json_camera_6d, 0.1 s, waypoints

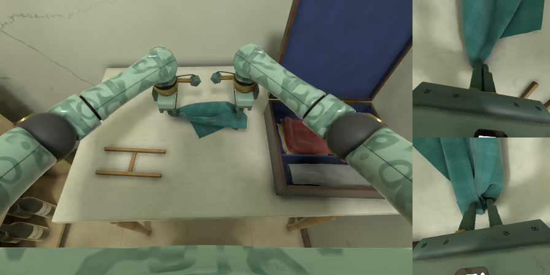R 111 -91 682, 0 50 87, 1 -87 50, 24. L -113 -87 681, 0 46 89, -1 89 -46, 2. Base. Head 0 58. Camera 567, 0 -53 -85
{"right": {"position": [0.111, -0.091, 0.682], "rotation": [-1.000, -0.004, 0.006, 0.006, -0.866, 0.499], "gripper": 0.024}, "left": {"position": [-0.113, -0.087, 0.681], "rotation": [1.000, 0.010, -0.005, -0.011, 0.888, -0.461], "gripper": 0.002}, "base": [0.000, 0.000, 0.000], "head": [0.001, 1.013]}

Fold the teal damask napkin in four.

{"right": {"position": [0.112, -0.089, 0.674], "rotation": [-1.000, -0.003, 0.006, 0.005, -0.867, 0.499], "gripper": 0.024}, "left": {"position": [-0.113, -0.087, 0.681], "rotation": [1.000, 0.010, -0.005, -0.011, 0.887, -0.461], "gripper": 0.004}, "base": [0.000, 0.000, 0.001], "head": [0.009, 1.012]}
